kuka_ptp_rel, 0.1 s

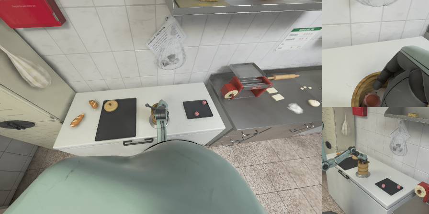R joints -30 -2 116 -3 -69 46, 522 284 177, 6 47 -88, 99 -12 0, 23, tips 20 27 149, 20 85 150, 8 52 88, -13 48 79. Torso joints 809. Base. Head 26 56. Camera 94 31 927, 50 25 -83, 44 -90 0

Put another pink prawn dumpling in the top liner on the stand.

PTP_REL {A1 0.80, A2 1.04, A3 1.98, A4 0.64, A5 -2.98, A6 -0.88}
GRIP(22.5)
